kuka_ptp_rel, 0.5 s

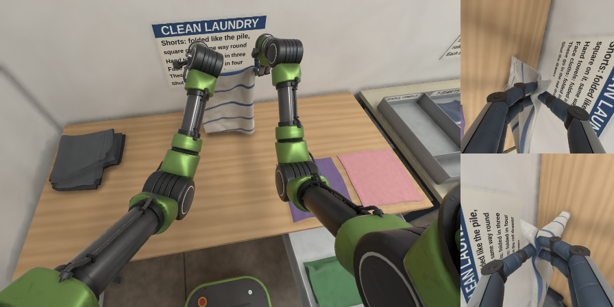R joints 3 38 92 11 -60 167, 810 -240 1225, 52 1 -85, -84 -16 -52, 0, tips 0 -9 143, 12 7 143, -12 8 144. L joints -26 45 79 -34 -60 -148, 802 -28 1226, 52 2 -85, 85 11 52, 0, tips 0 7 145, 12 -8 146, -12 -9 146. Torso joints 717. Base. Head -10 55. Camera 109 -14 1711, 56 -10 -82, -17 -99 0

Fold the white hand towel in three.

R: PTP_REL {A1 1.25, A2 -24.08, A3 25.19, A4 0.32, A5 -8.03, A6 0.40}
L: PTP_REL {A1 -8.39, A2 -21.78, A3 24.69, A4 -3.25, A5 -12.10, A6 2.37}
